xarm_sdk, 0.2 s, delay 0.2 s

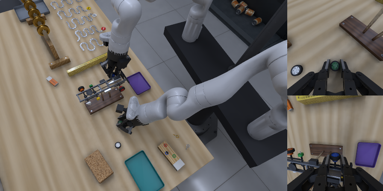R 620 -114 131, 21 3 -98, -97 -15 -21, 25. L 655 68 29, 51 -33 -79, -54 -84 0, 25. Camera 744 364 828, -25 -41 -88, -91 40 7
right.set_servo_cartesian([620.0, -113.7, 130.9, -167.8, -0.1, -81.2])
right.set_gripper_position(247)
left.set_servo_cartesian([655.3, 68.1, 29.0, 179.8, -37.6, -32.8])
left.set_gripper_position(246)

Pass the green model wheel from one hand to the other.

right.set_servo_cartesian([620.3, -116.5, 130.9, -168.0, -0.1, -81.4])
right.set_gripper_position(0)
left.set_servo_cartesian([655.2, 68.0, 28.3, 179.8, -37.6, -32.8])
left.set_gripper_position(0)
